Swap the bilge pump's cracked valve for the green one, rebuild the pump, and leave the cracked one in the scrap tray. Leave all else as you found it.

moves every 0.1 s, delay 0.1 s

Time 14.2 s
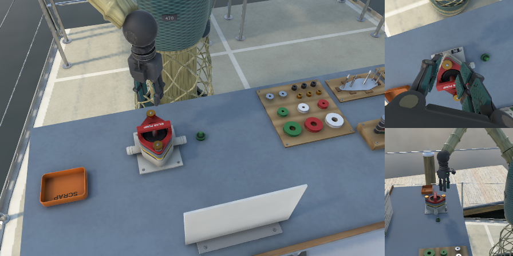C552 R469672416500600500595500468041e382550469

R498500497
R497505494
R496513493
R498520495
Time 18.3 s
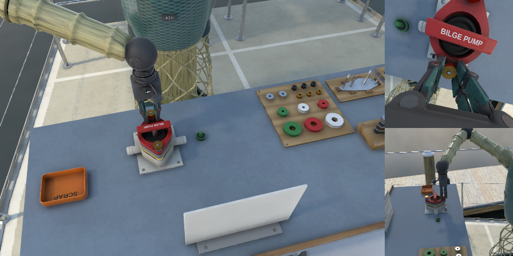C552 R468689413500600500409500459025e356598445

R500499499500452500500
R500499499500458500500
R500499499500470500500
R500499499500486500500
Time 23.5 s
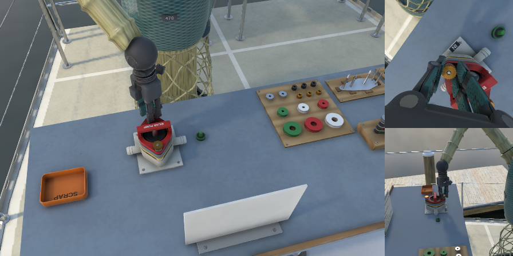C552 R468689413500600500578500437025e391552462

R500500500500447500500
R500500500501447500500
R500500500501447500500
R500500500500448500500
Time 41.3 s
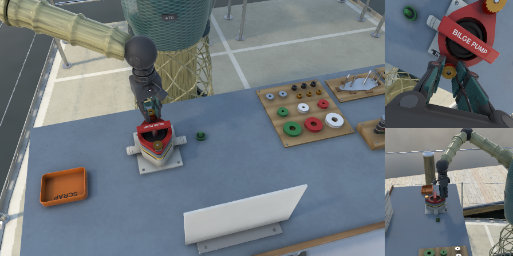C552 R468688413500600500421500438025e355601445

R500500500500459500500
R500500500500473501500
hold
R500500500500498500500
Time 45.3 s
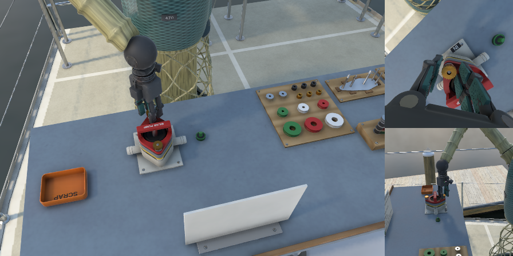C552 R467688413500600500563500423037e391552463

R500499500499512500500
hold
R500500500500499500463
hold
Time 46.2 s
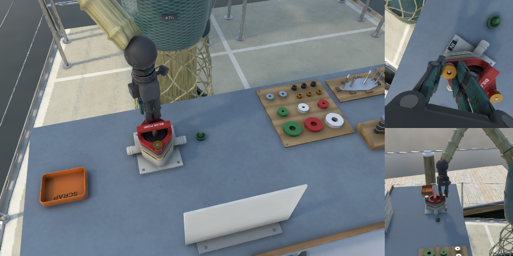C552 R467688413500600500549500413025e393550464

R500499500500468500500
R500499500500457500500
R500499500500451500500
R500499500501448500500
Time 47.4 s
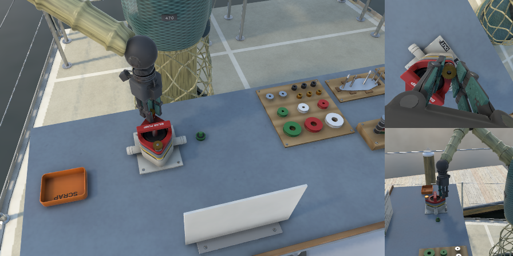C552 R468688413500600500550500587025e365579451

R499497500500448500500
R499497500500448501500
R499497500500448501500
R499496500500447500500
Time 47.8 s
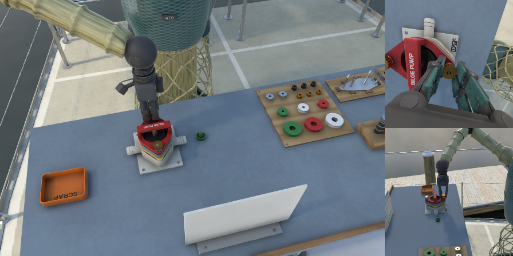C552 R468688413500600500473500596025e361587448

R499496500500447500500
R499496500500447501500
R499496499500448501500
R499496499500448500500
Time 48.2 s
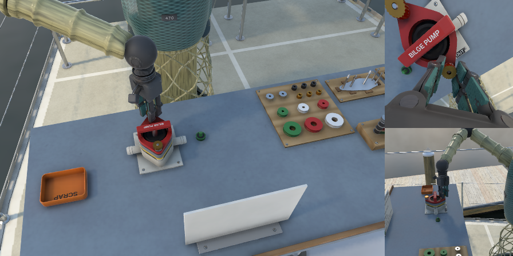C552 R468688413500600500412500548025e358594447

R499496499500448500500
R500495499499447501500
R500495499499447500500
R500495499500448500500
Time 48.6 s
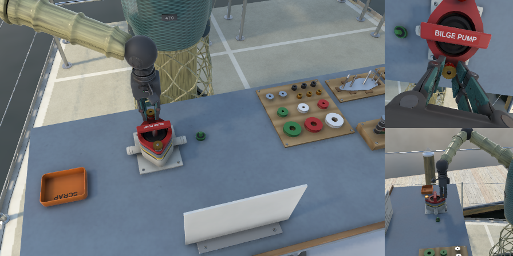C552 R468688413500600500405500470025e356599445

R500498500500449500500
R500500500500454501500
R500500500500463501500
R500500500500479500500
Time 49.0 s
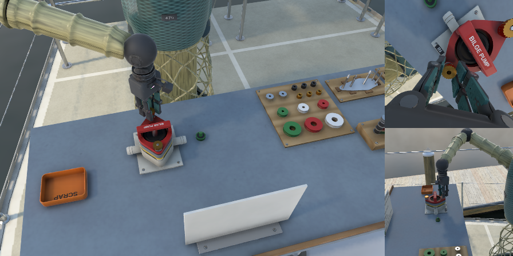C552 R467687413500600500448500414025e355603445

R500500500500493500500
hold
hold
R500498500
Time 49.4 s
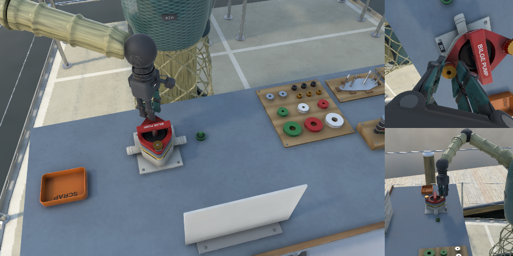C552 R467687413500600500459500409025e354603445

R500496500
R500491500500501500500
R501486500500505500500
R503483499500519500500e501491503
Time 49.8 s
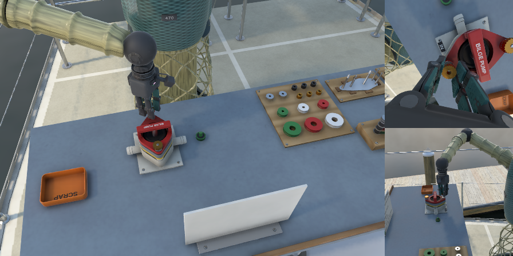C552 R467683413500600500456500410025e354601445

R507483497500535500500e506487502
R513485494500545500500e514483499
R518488491500550500500
R524492487500552500500
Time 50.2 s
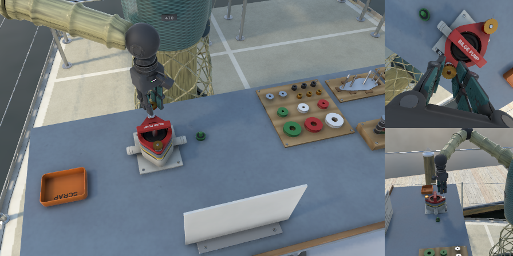C552 R472677410500600501411500454025e360594445

R527496485499552500500
R531501483499552500500
R533506482500552500500
R534512481500553500500
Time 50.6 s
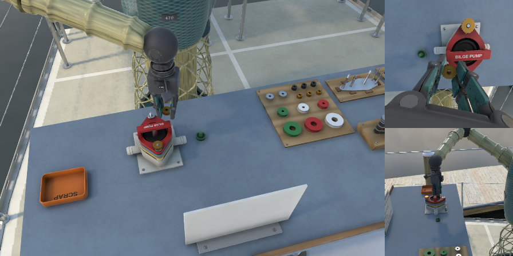C552 R485677402499600501405499531025e376587441

R535517480499553499500
R534522481499553499500
R532527483499553500500
R529534484499553500500
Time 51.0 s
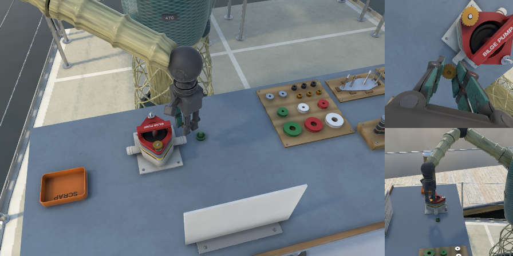C552 R500687394500600501457499590025e396585436

R525540486499552500500e543502492
R518541490499548499500e537503494
R512540493499544499500
R507535496499535500500
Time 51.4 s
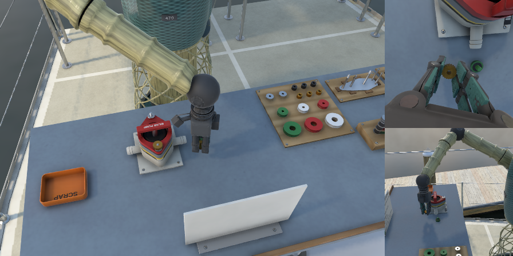C552 R509704389500600501529499596025e413587432

R503528499499525500500
R501520500499515500500
R499513501500507500500
R500507501
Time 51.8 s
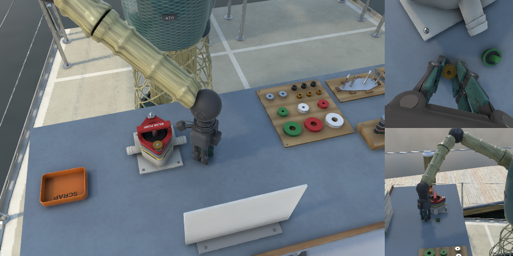C552 R509714388500600500553500585025e418590431

R500504500
hold
hold
R500502500500500500512
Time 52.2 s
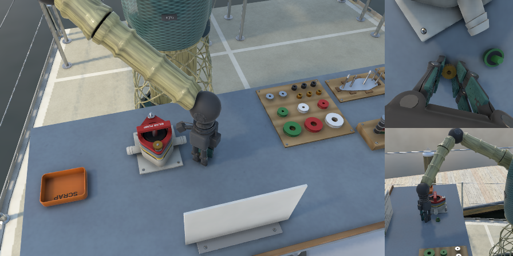C552 R509714388500600500553500585025e418590431

hold
hold
hold
hold
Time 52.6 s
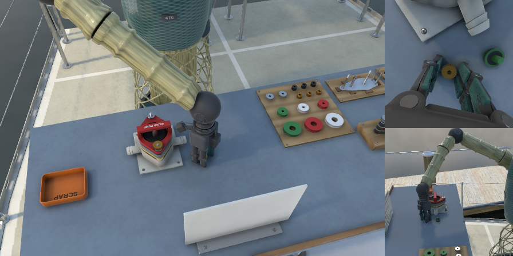C552 R509714388500600500553500585037e418590431

hold
R500500501
R500496501
R500487501
R499476500500501500500
R495463499500506500500
R489454498500513500504e487471516
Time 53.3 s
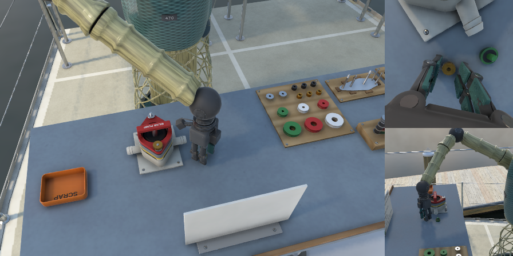C552 R509707388500600500554500584037e415585433

R479450496500524500500e483464522
R469452494500534500500e480463525
R461457492500544500500
R456465491501550500500
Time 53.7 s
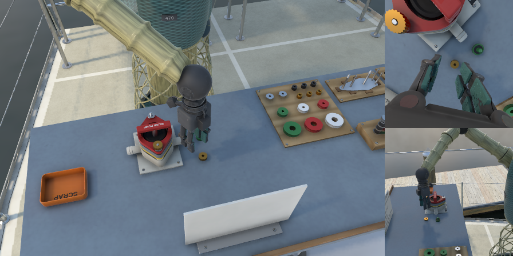C552 R498686386501600499584500554042e407568444

R456474491501550500500
R459483492500546501500e492474523
R468495494500536501500e499482516
R479502495500525501500
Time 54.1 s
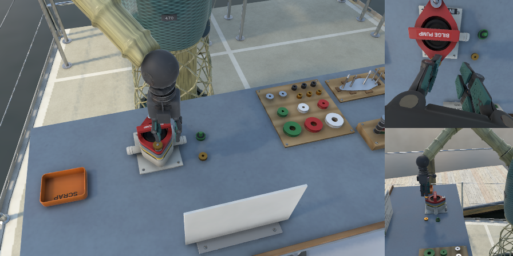C552 R479676383501600499599499486042e401558454

R489506497500514501500
R496505499
R499503500
R500500500500500500500
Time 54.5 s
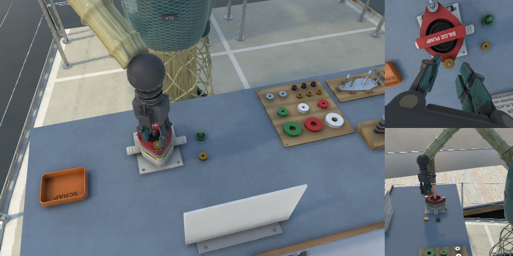C552 R475678382500600500595500468041e402557454

hold
R501500500
hold
hold
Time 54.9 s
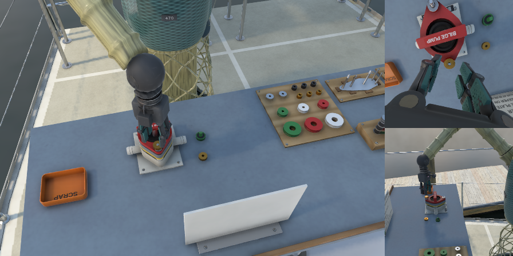C552 R475678382500600500595500468041e402557454

hold
R501500501
hold
hold
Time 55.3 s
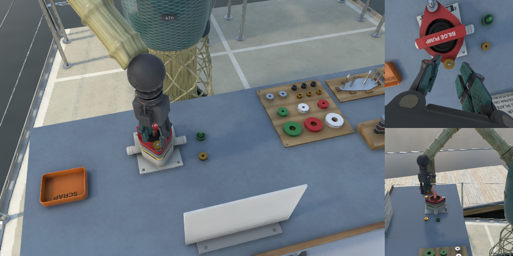C552 R475678382500600500595500468042e402557454

hold
R500501500
R500503500
R500509500
R500514500
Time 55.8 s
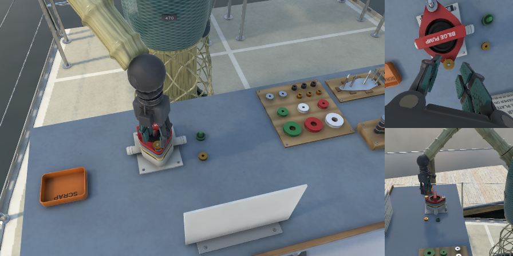C552 R475679382500600500595500468041e402558453

R500517500501500500500
R501517500
R501514500
R500510501
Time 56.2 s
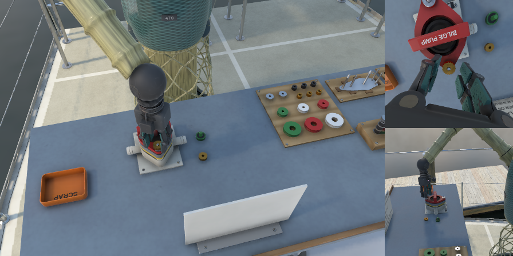C552 R475687382500600501595500468042e404561450

R500506501
R500503500
R500501500
R500500500500500500460
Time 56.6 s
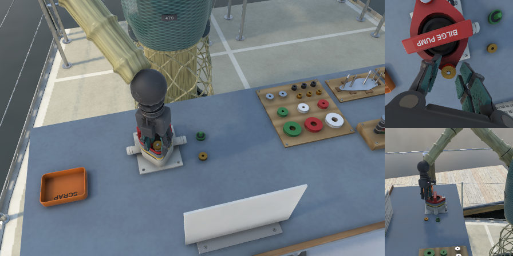C552 R475689382500600501595500468042e404562450

hold
hold
hold
hold
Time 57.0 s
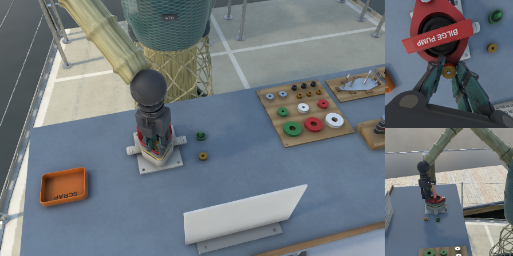C552 R475689382500600501595500468025e404562450

hold
R500500500500485500500
R501500500500468500500e485511494
R500500500500457500500
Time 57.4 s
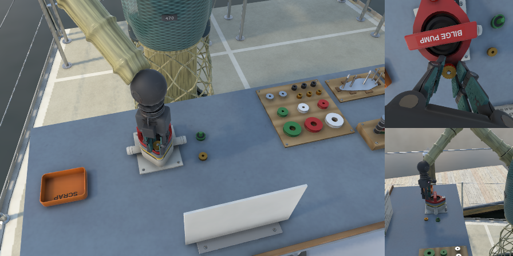C552 R475689382500600500600500491025e400564448

R500500500500452500500
R500500500500450500500
R501500500500449500500e479520491
R501500500500449500500
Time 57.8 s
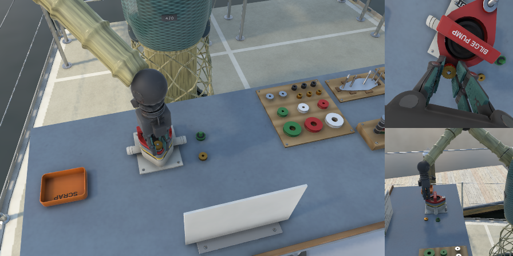C552 R475689382500600500579500561025e390573444

R501500500500449500500
R501500500500450500500
R500500500500450500500e486518493
R500500500501449500500
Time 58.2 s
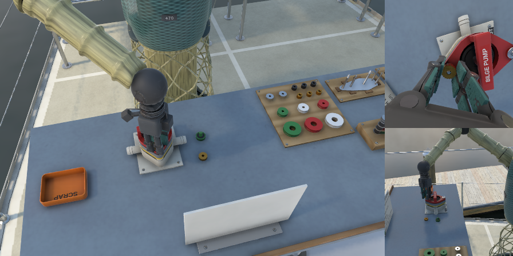C552 R475689382500600500514500599025e383582441

R501500500501448500500
R501500500500448500500
R500500500500449500500
R500500500501450500500
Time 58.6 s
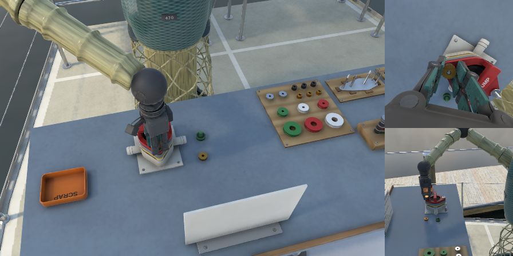C552 R475689382500600499440500580025e377590439

R500500500501449500500
R501499500500449500500
R501499500500449500500
R501499500500449500500
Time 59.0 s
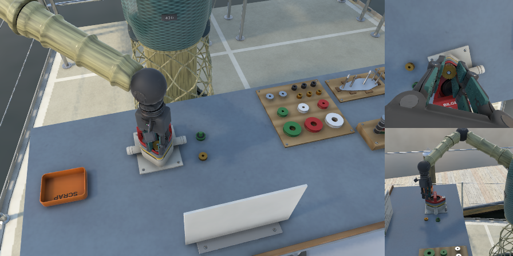C552 R475689382500600500401500515025e373598437

R500499500500449500500
R501499500500449500500
R501499500500450501500
R501499500500455501500
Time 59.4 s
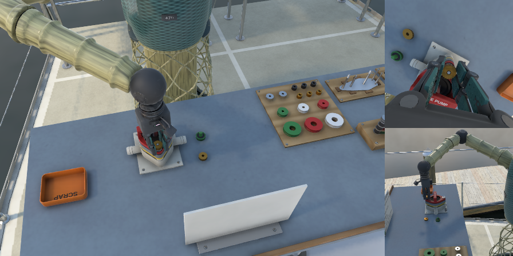C552 R475689382501600500419500442025e371604436

R501499500500464500500
R500499500500479500500
hold
hold
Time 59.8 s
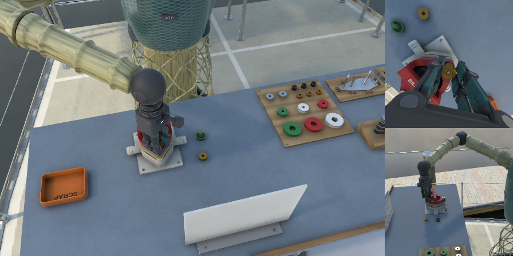C552 R475689382501600500444500417025e370606435

hold
R501499500500500500512
hold
hold
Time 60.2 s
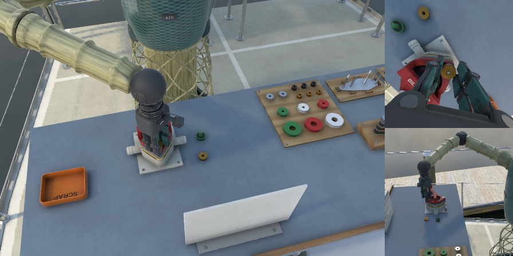C552 R475689382501600500444500417037e370606435

hold
R500501500500509500500
R500501500500524500500
R500500500500537500500
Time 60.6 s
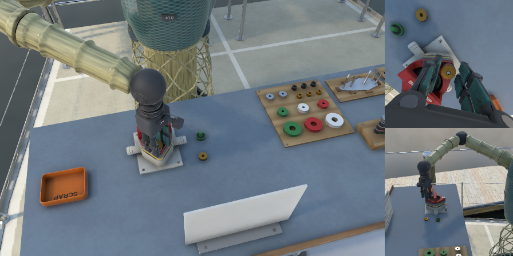C552 R475689382501600500431500428037e370605435

R500499501500546500500
R500499501500549500500e507483504
R501499500500551500500
R501499500500551500500
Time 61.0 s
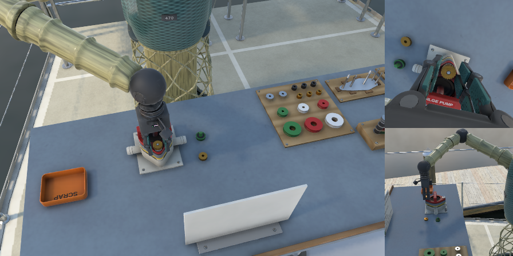C552 R475689382500600500400500493037e373598437

R501500500500551500500
R500500500500551500500
R500500501500552500500
R500499501500552500500
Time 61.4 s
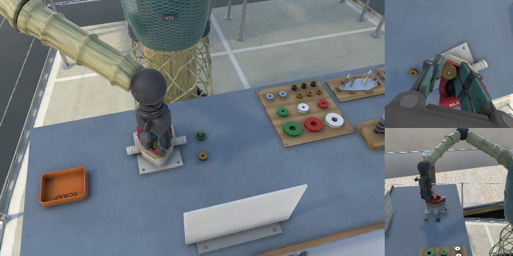C552 R475689382500600500424500565037e376592438

R500499500500553500500
R500499500500553500500
R501500500500554500500
R501500500500554500500e515479506
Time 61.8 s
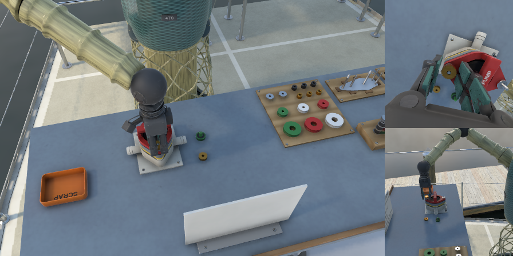C552 R475689382500600500495500600037e381585440

R500500501500554500500
R500499501500553500500
R500500500500553500500
R500499500500553500500e521477509
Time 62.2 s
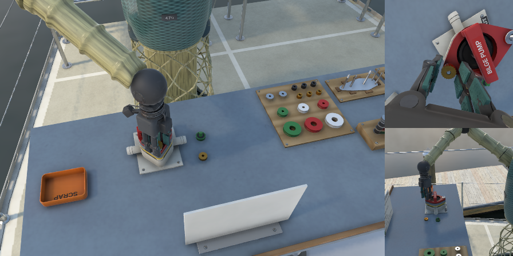C552 R475689382500600500569500572037e388576443

R500499500500554500500
R501499501500554500500
R500500501500554501500
R500500500500553501500e529478512
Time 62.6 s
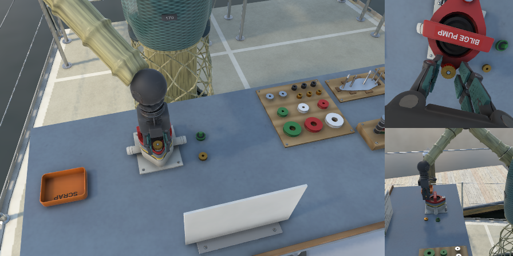C552 R475689382500600501600500498037e398566447

R501500500500553500500
R501499501500553500500
R500499500500553500500e534480513
R500500500500551501500e530484512
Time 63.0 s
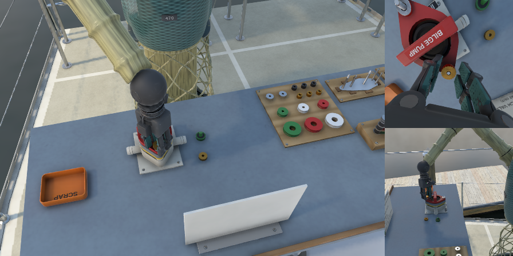C552 R475689382501600501567500426037e412557453

R501499500500544501500e508496503
R500500500500535500500e490504497
R498500500500519500500e489504496
hold
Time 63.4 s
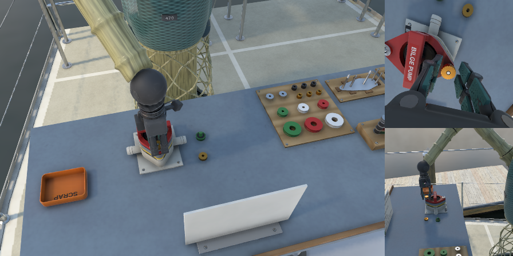C552 R475689382500600501522500402037e412557453

hold
R502500500499499500463
hold
R499500500500500500500
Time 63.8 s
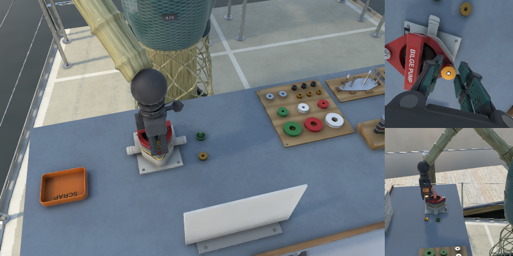C552 R475689382500600500522500402026e412557453

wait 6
R500499500
hold
hold
R500499500500484500500
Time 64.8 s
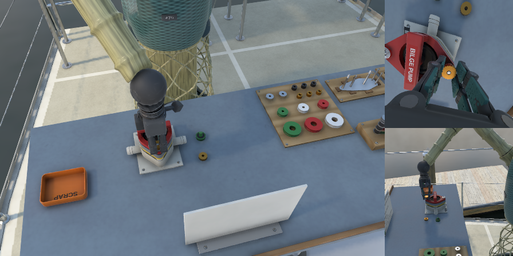C552 R475689382500600500522500402025e412557453

R500499500500467500500
R500499500500456500500
R500499500500450500500
R500499500501447500500
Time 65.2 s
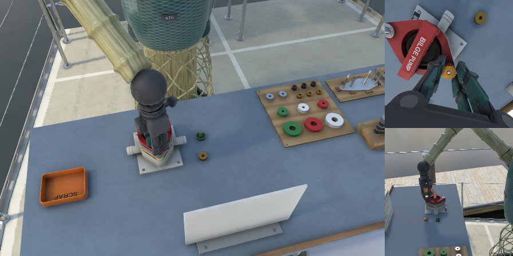C552 R475689382500600500568500426025e401564449

R500499500501446500500e473522490
R500499500501446500500
R500498500501447500500
R500498500501447500500
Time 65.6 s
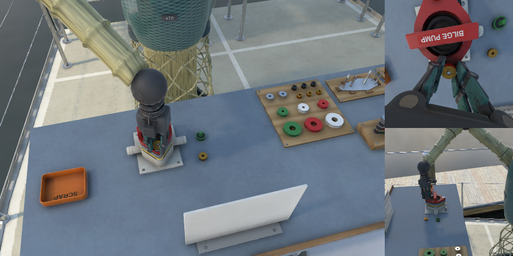C552 R475689382500600500600500499025e390574444

R500498500501447500500
R500498500501447500500e484519493
R500498500501447500500
R500498500500446500500
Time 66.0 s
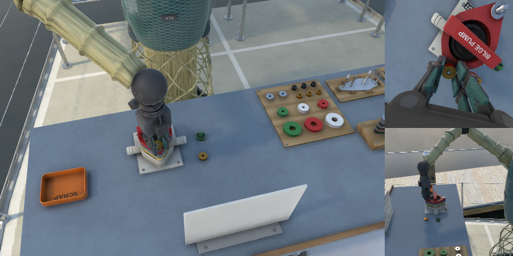C552 R475689382499600500570500572025e382583441

R500498500500446500500
R500498500501446500500
R500498500501447500500
R500498500501447500500
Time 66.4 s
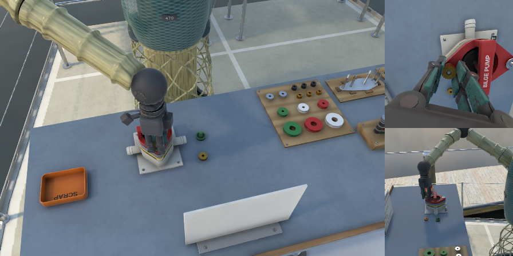C552 R475689382500600499495500600025e376591439

R500498500501449500500
R500498500501449500500
R500498500500449500500
R500498500500449501500
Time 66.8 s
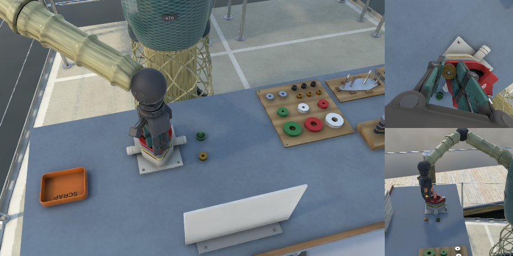C552 R475689382500600499426501567025e373598437

R500498500500449501500
R500498500500449501500
R500498500500449501500
R500498500500448501500
